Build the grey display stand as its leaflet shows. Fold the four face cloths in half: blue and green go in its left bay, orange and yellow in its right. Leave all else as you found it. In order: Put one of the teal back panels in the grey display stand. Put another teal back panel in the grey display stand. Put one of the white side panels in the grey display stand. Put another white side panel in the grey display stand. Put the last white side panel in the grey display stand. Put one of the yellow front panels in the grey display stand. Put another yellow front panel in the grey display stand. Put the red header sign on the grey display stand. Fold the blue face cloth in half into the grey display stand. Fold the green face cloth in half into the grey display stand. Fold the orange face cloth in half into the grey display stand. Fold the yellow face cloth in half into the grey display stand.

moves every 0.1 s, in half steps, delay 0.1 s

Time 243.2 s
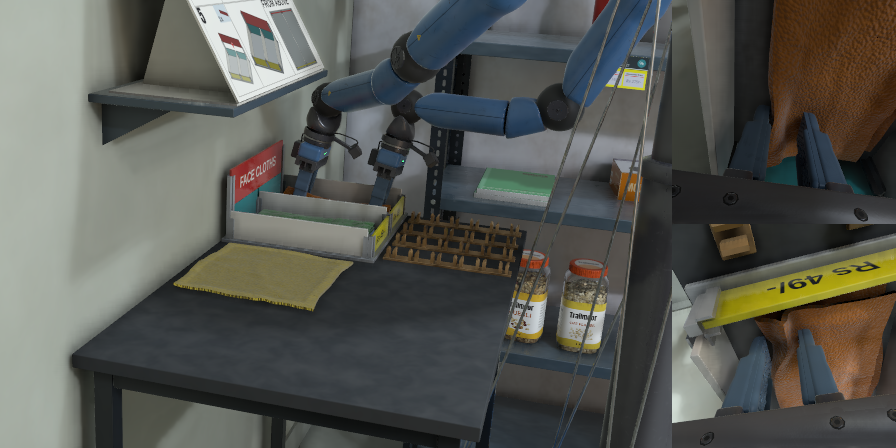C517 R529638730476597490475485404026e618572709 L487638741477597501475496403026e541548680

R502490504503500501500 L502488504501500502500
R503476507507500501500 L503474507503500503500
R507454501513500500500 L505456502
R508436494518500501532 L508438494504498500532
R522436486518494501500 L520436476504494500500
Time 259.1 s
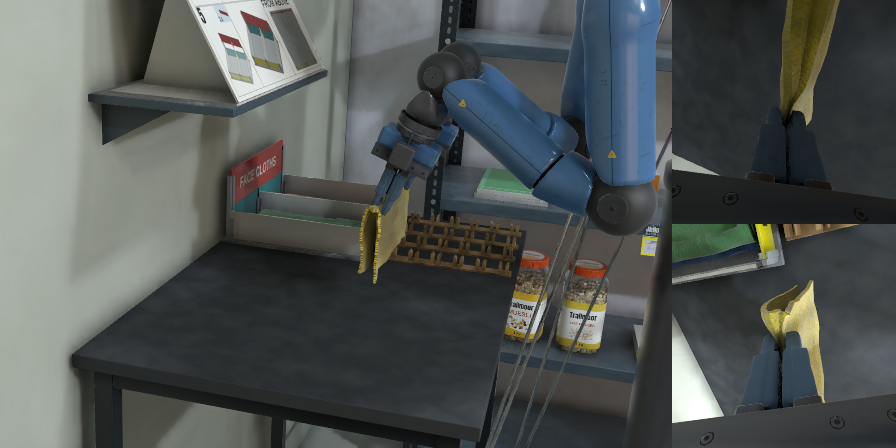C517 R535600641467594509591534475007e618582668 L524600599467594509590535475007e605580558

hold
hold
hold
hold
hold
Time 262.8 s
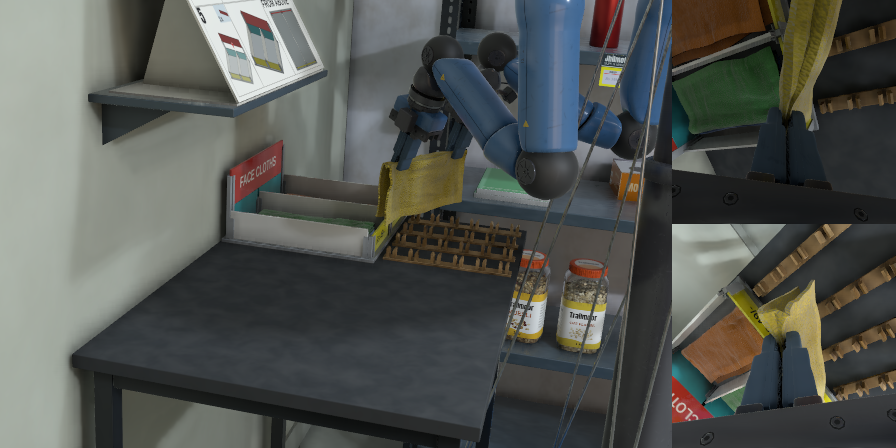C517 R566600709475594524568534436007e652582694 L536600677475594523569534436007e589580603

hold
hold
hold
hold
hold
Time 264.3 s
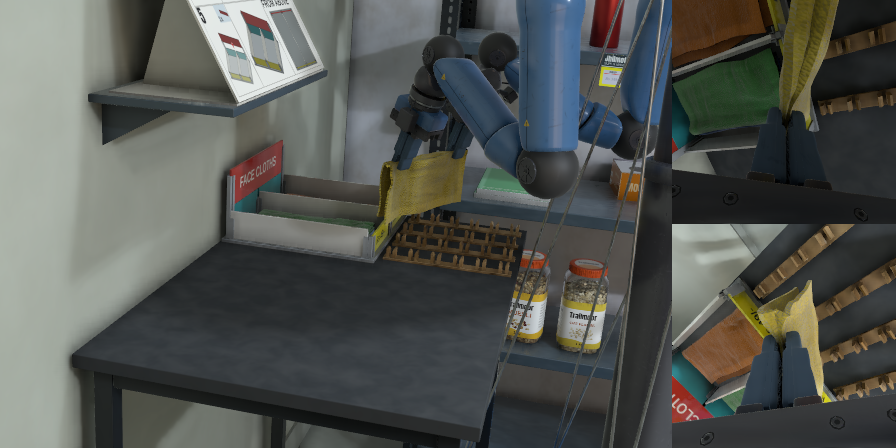C517 R566600709475594523568534435007e652582694 L536600677475594523569534436007e589580603

hold
hold
L498498501
R497498499496504502500 L491498504498506501500
R492496497494510505500 L480498509496512500500
R487496495490516507500 L469496514494518501500
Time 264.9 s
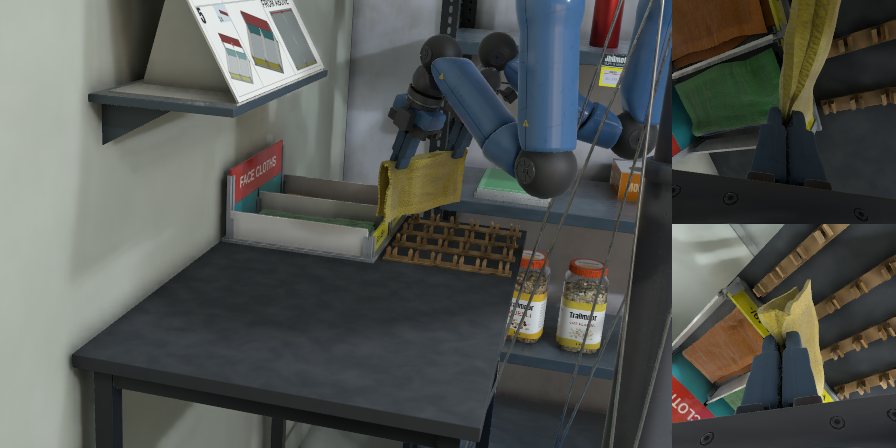C517 R566600709475594522567534434007e652582695 L535600678476594523567533433007e589580604

R481496493486518508500 L458494519492522502500
R479494492486520508500 L455494521492524502500
R478494490486522508500 L455494523493524503500
R477494488488522508500 L455496521493524503500
R474496487487522506500 L455496521493524503500
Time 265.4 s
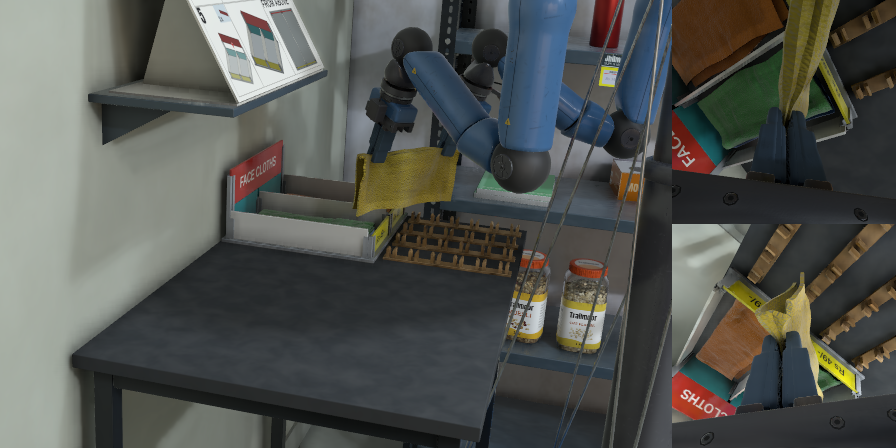C517 R560599707471594516551529419007e648581695 L523599684479595521551529419007e581582616

R473498488488524503500 L455496523495524502500
R471496489490524502500 L455496523495524502500
R468498488489524501500 L455498521495524502500
R467498486490524498500 L455498521495524502500
R467498485489524496500 L455498521496524502500
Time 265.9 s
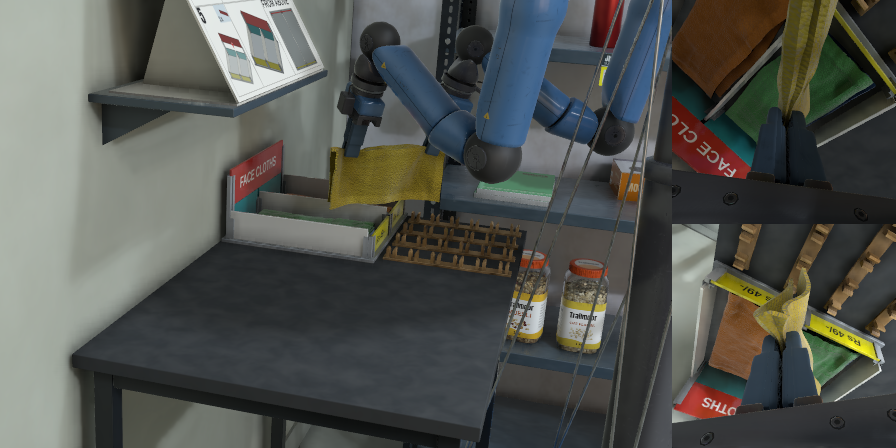C517 R552598703472595513531521407007e640580695 L511598689482596520531525408007e571581627

R465500485488524497500 L456500518496522502500
R465500485486524498500 L457500516496522502500
R462498484486522498500 L457498516497522503500
R460498485486522498500 L456498518497522503500
R460500485486522498500 L456500518497522503500
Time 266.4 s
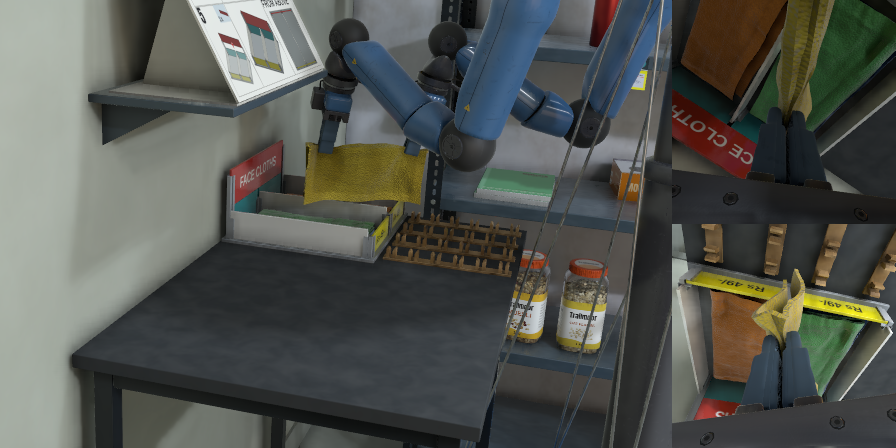C517 R542598699478597507510509401007e628577695 L499598694485597521510522403007e561578635

R458500486484522499500 L457500517497522503500
R457498487484522499500 L456498520499522503500
R456500490484520499500 L455498521499520503500
R455502492484520499500 L455500523499520503500
R451504494486522498500 L454504525502522504500
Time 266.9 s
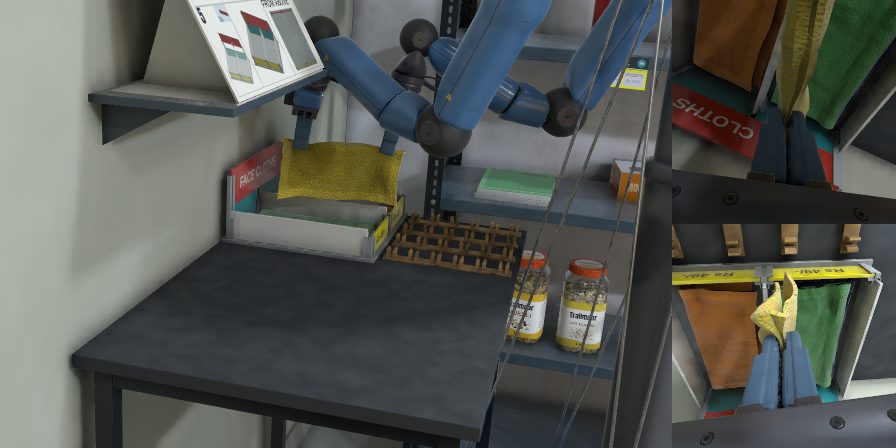C517 R529599695480598497489495401007e616572695 L486598700488597522490520403007e551574641

R451510494488522499500 L455510527500522504500
R464522499493516499500 L468520521497516503500
R480530505496510502500 L484528518493510503500
R498526514 L498526521491506504500
R509518524502502499500 L506516528491502504500
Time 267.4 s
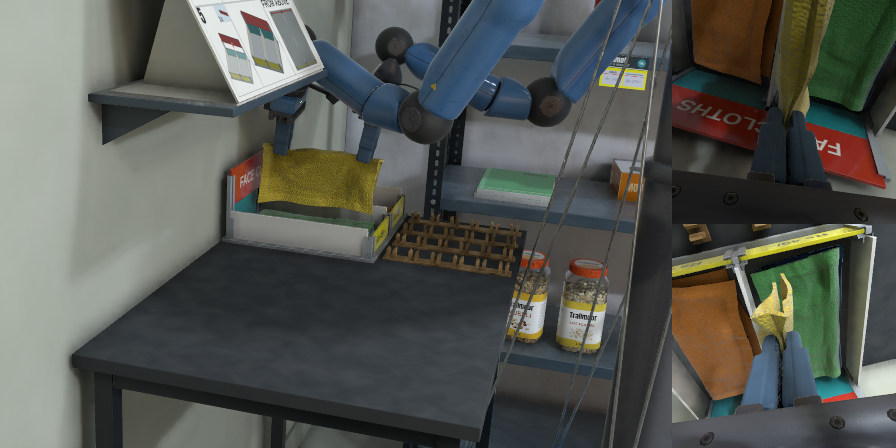C517 R519604695480598493475488404007e608568696 L478604706489597520476517404007e544569646

R511518534 L511516534489500505500
R513522538502500499500 L510520537486500504500
R513526538 L509524540486500504500
R511528539502500499500 L511526539491500504500
R512530536 L510528535493502503500
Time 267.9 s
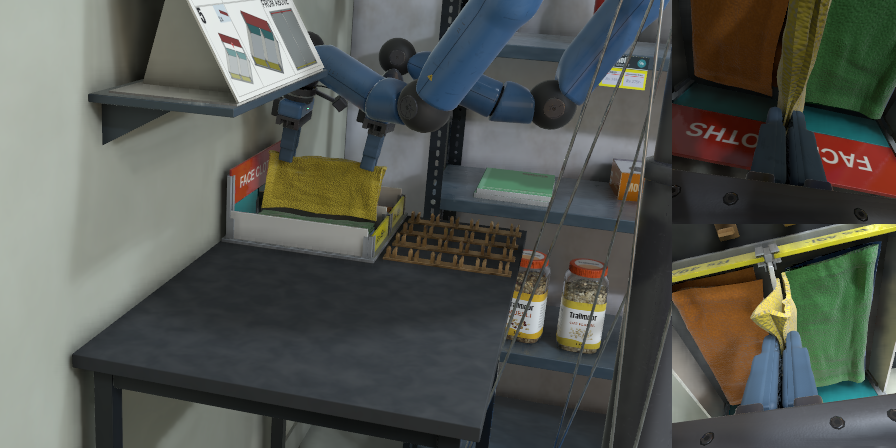C517 R522610705481598494475489404007e611570699 L480610716486599509475505403007e544566654

R511530534502502499500 L509530533493502503500
R511532534503502501500 L511532534494500505500
R511534534 L511532533495500504500
R511534534502500499500 L509532533497500503500
R511532534 L510532535497500503500
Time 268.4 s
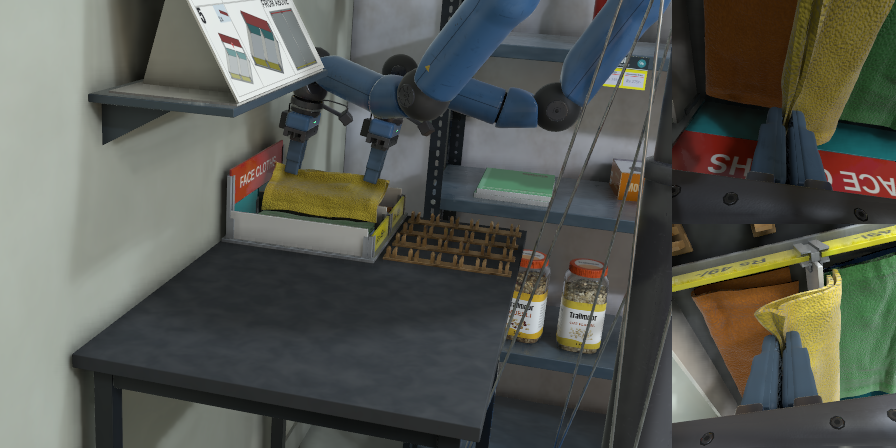C517 R525619715481598496475491404007e614571702 L483619725484599503475499403007e544562661

R511532534498500501500 L510532535497500503500
R512532536497500503500 L510530535
R512532536495502504500 L510530535500500504500
R513532534495502504500 L510530535
R512534532495500504500 L509534533500502504500
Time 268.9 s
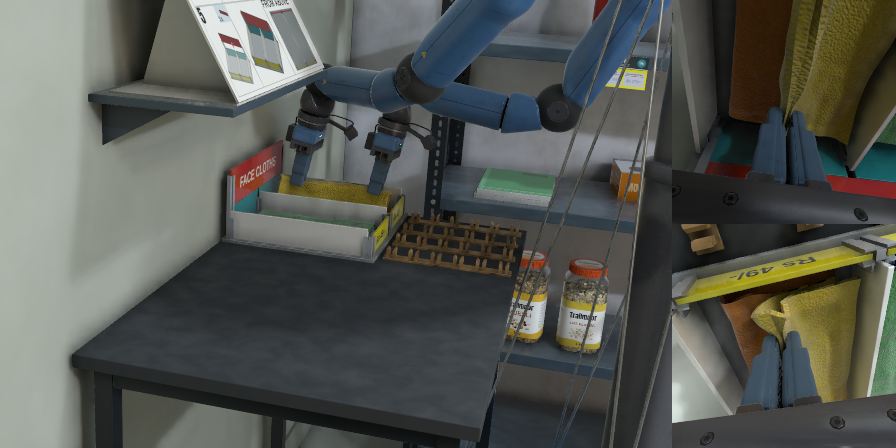C517 R528628725479597493475488404007e617572706 L486628735481598502475497403007e543556669

R509534529 L507534530501502506500
R508526523496502502500 L506526522
R504518514 L502516514502500504500
R502510505498500501500 L501506506
hold
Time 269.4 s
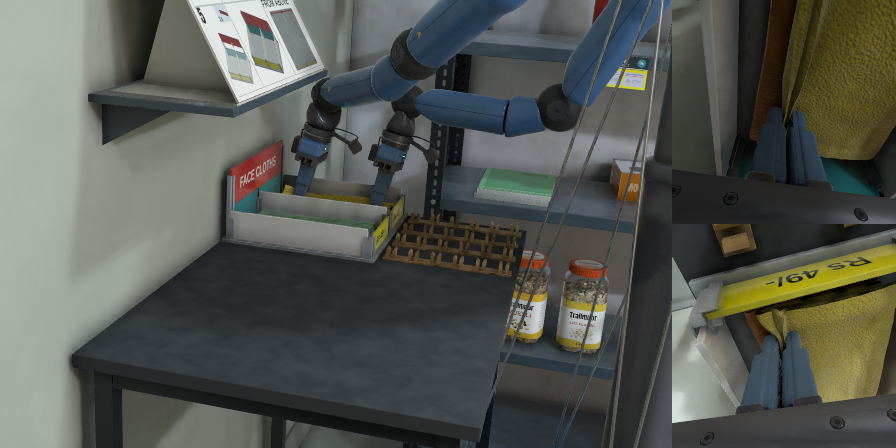C517 R529635731476597491475485404007e618572708 L487635742478597503475497403007e541546678

hold
hold
R502498499500500500519 L500500500498500501519
hold
L499498498500500500500
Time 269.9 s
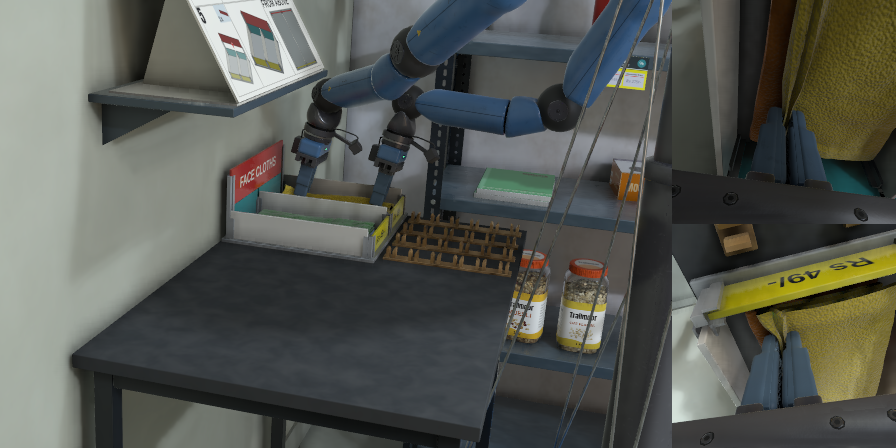C517 R529635731476597491475485404007e618572709 L487635742477597503475497403007e540545679

R501500497
L501500497
hold
R500496500 L501498502
R502488504503500501500 L501490506501500502500
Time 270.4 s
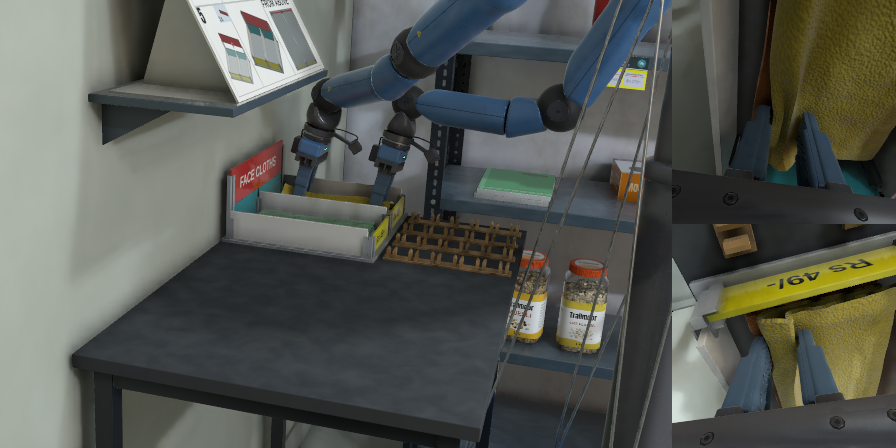C517 R530635731476597491475485404026e618572708 L487635742478597503475497403026e540546679

R503476507507500501500 L503476507503500503500
R505458502512500501500 L506458499504500500500
R508442494518500501500 L509440491504498500500
R519438485521496502532 L516438477504494500532
R537446476517486503500 L532446455504486498500
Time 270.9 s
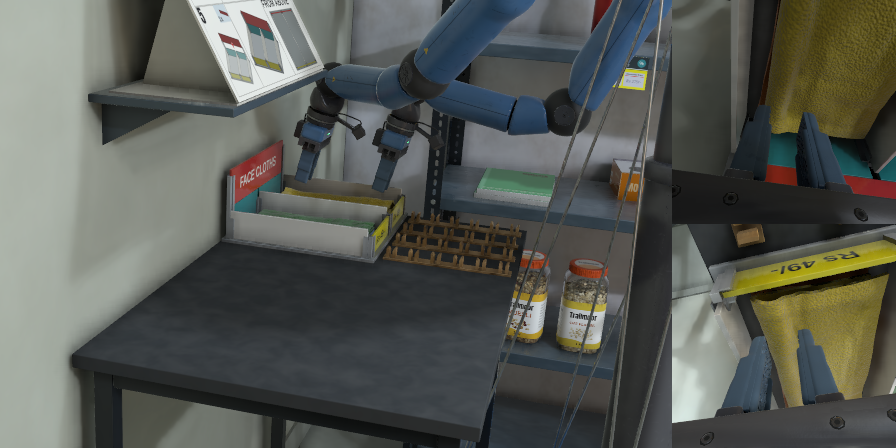C517 R531624731475597501476495403026e621574706 L489625742476597506476500403026e545554673

R549456473514478502540 L542456439504478498540
R554462473513474499540 L550462435505474498540
R553468476512472497540 L550468435506472495540
R551474481510472498537 L548474436510472493539
R545478484509472496500 L546480437512472492500
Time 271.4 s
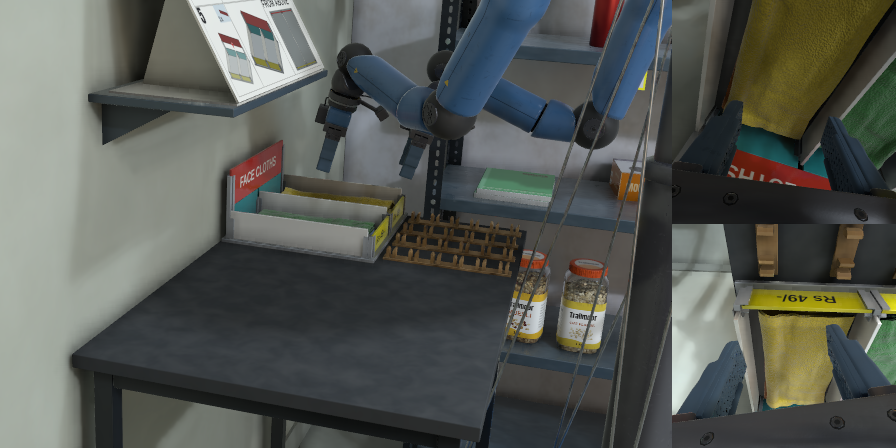C517 R545613724473596508498508400079e634579700 L501613725478597507498507400077e555569657

R542480485509472496500 L545482440510470493500
R540482486510470498500 L546482442510470493500
R540484486510470498500 L548484443512470492500
R537484485512472497500 L548486441512470492500
R535484484512472497500 L548486441511472495500
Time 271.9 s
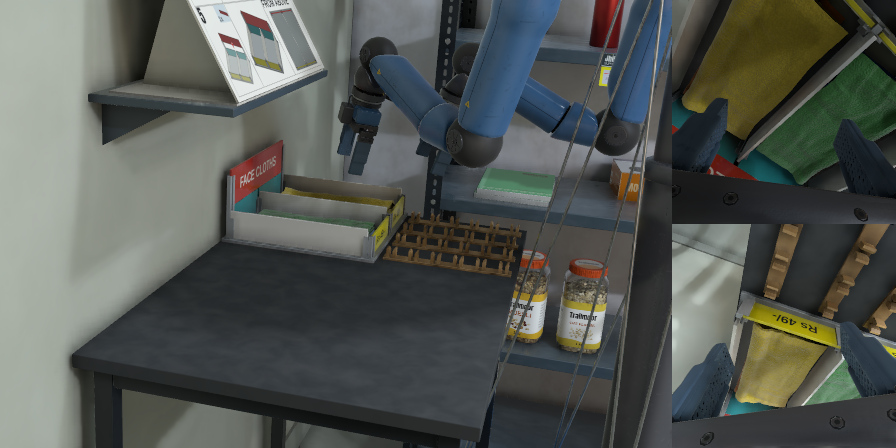C517 R556608720473596510526517405094e644581697 L514608709481597513526517405094e565578640

R533486485513472494500 L548486443512472497500
R531486486513472494500 L549486444512472497500
R528486485513472494500 L549486444512472497500
R526488486515474493500 L549488444512472497500
R524488485516474493500 L550490446512472497500
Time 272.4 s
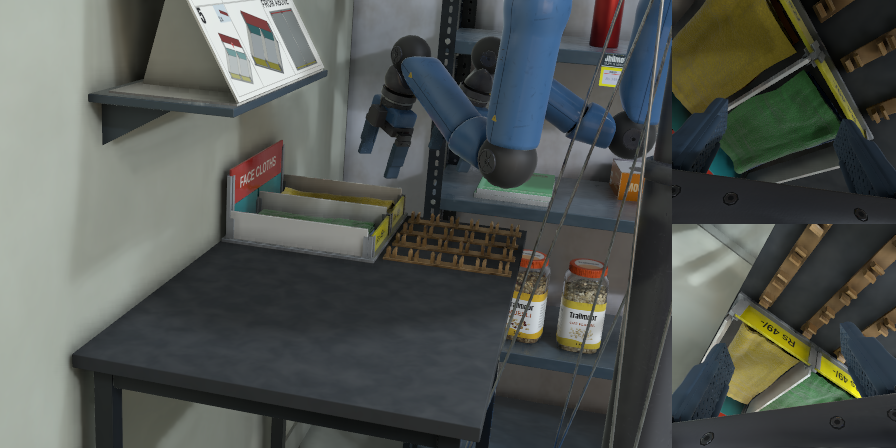C517 R565604716474595515551526418094e651582695 L528604693480596519551527418094e577582623

R522490486516474493500 L549492449511472499500
R518492487515478493500 L544494456509474500500
R513494490514484496500 L533496467509480500500
R507498492510488498500 L521498479506488499500
L509498491
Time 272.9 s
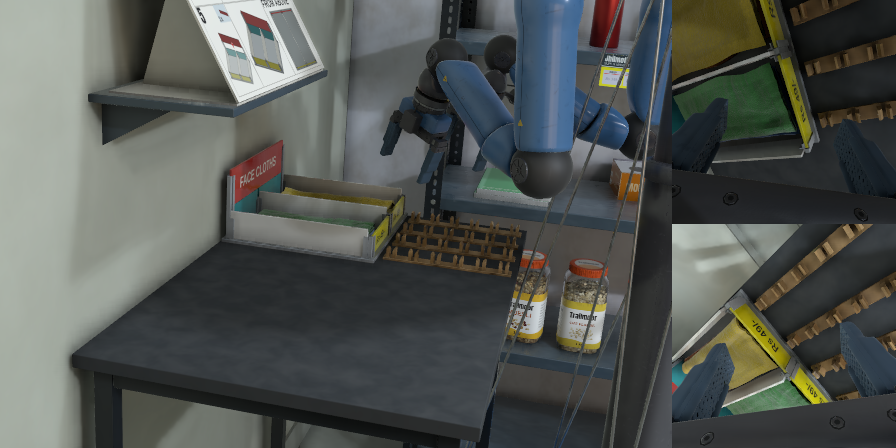C517 R570602713475594523568534435094e656582694 L540602681475594523568534435094e587580605

L502500499
hold
hold
hold
hold
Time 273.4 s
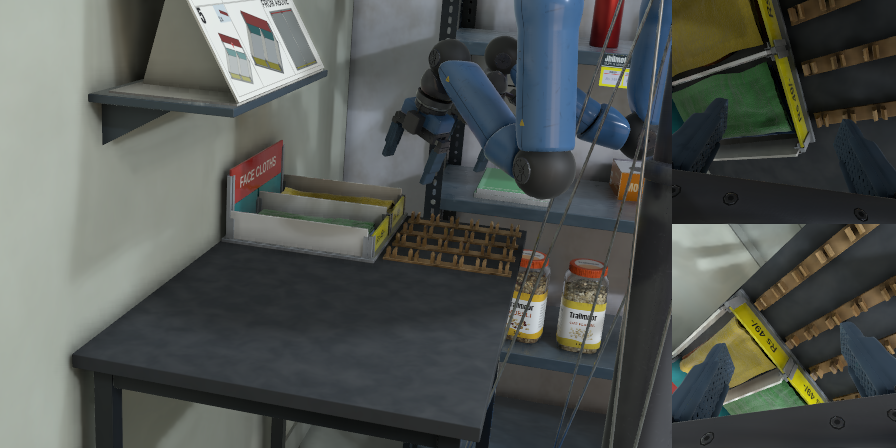C517 R570602713475594524569534436094e656582694 L540602681475594524569534436094e588580603

hold
hold
hold
hold
hold
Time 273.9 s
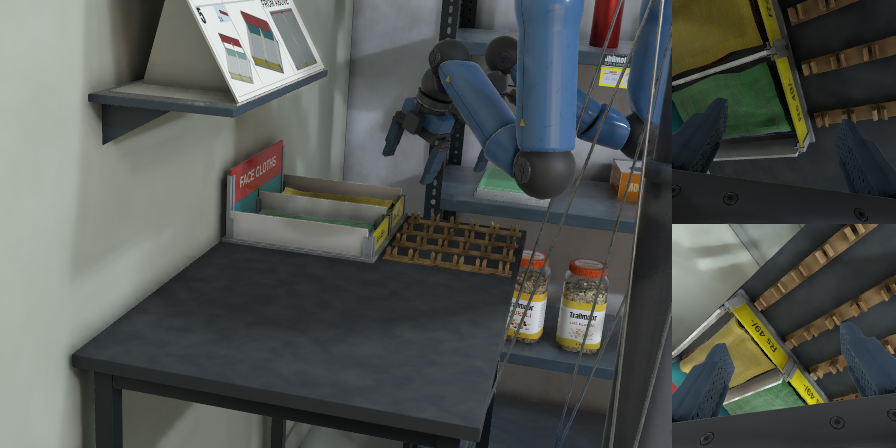C517 R570602713475594524569534436094e656582694 L540602681475594524569534436094e588580603

hold
hold
hold
hold
hold
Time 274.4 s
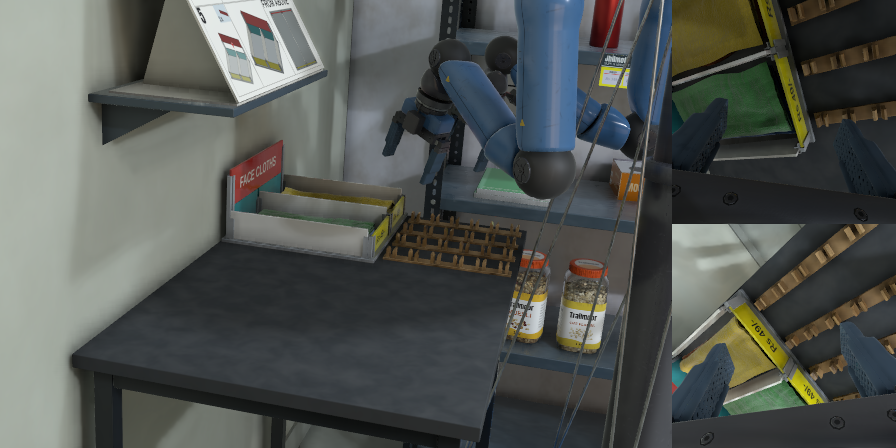C517 R570602713475594524569534436094e656582694 L540602681475594524569534436094e588580603

done
